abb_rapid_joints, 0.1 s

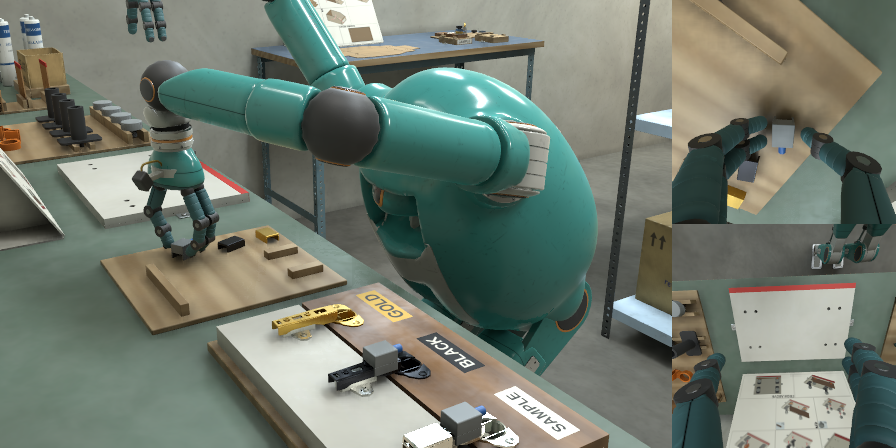R joints 28 147 13 60 -41 115 89, 422 -439 291, 0 0 -100, 0 100 0, 126, tips 0 -75 146, 12 74 147, -12 74 147. L joints 137 41 -81 84 -72 92 12, 527 -8 24, 0 0 -100, 49 -87 0, 36, tips 0 27 146, 12 -26 146, -12 -26 146. Torso joints 300. Base. Camera 867 1034 447, -47 -81 -35, -86 51 -2
T_ROB_R: MoveAbsJ [28.0,146.9,12.8,59.9,-40.8,115.4,89.3], vmax, fine, tool0;
T_ROB_R: g_MoveTo 126.1;
T_ROB_R: Set_thumb [0.0,-74.9,145.6];
T_ROB_R: Set_index [11.5,73.6,146.7];
T_ROB_R: Set_middle [-11.5,73.6,146.7];
T_ROB_L: MoveAbsJ [137.1,41.5,-81.5,83.5,-72.3,92.2,11.7], vmax, fine, tool0;
T_ROB_L: g_MoveTo 36.3;
T_ROB_L: Set_thumb [0.0,27.2,145.6];
T_ROB_L: Set_index [11.5,-26.2,146.4];
T_ROB_L: Set_middle [-11.5,-26.2,146.3];
Set_torso [300.4];
Set_base [0.0,0.0,0.0];

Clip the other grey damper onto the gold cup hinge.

T_ROB_L: MoveAbsJ [137.1,41.5,-81.5,83.6,-72.3,92.1,11.7], vmax, fine, tool0;
T_ROB_L: g_MoveTo 31.8;
T_ROB_L: Set_thumb [0.0,22.7,145.6];
T_ROB_L: Set_index [11.5,-22.3,146.3];
T_ROB_L: Set_middle [-11.5,-22.2,146.3];
